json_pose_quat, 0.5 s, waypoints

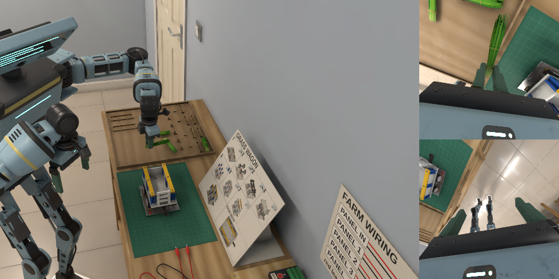R 458 -195 330, 0 0 -100, 0 -100 0, 110. L 408 312 101, -7 6 -100, 80 -60 -9, 17. Base. Camera 1217 -944 1220, -32 74 -59, 91 42 5
{"right": {"position": [0.458, -0.195, 0.330], "rotation": [0.001, -1.000, 0.001, -0.001], "gripper": 0.110}, "left": {"position": [0.408, 0.312, 0.101], "rotation": [0.041, -0.893, -0.447, 0.020], "gripper": 0.017}, "base": [0.000, 0.000, 0.000]}

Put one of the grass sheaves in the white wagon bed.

{"right": {"position": [0.458, -0.196, 0.330]}, "left": {"position": [0.445, 0.261, 0.131], "rotation": [0.084, -0.981, -0.177, 0.014], "gripper": 0.000}}
